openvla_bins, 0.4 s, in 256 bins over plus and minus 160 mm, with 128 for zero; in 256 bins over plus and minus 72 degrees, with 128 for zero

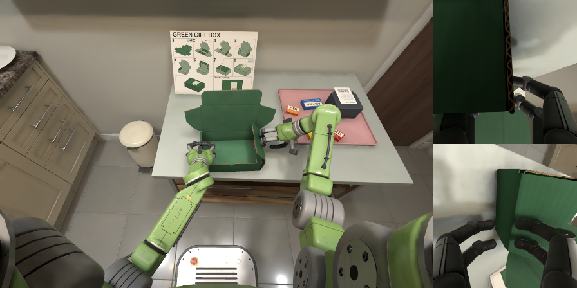R 203 -7 819, -56 31 77, -83 -17 -53, 30, tips 19 -23 130, 18 23 130, -18 23 131, -18 -23 130. L -63 10 829, -4 -40 92, -100 -2 -5, 5, tips 18 10 130, 18 -11 128, -18 -7 129, -18 4 129. Base. Head 0 57. Camera 764, 0 -54 -84

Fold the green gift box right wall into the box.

104 133 129 137 127 129 62 128 128 128 128 128 128 128 128 128 128 128 128 128 128 128 128 128 128 0 128 128 128 128 128 128 128 128 128 128 128 128 128 128 128 128 128
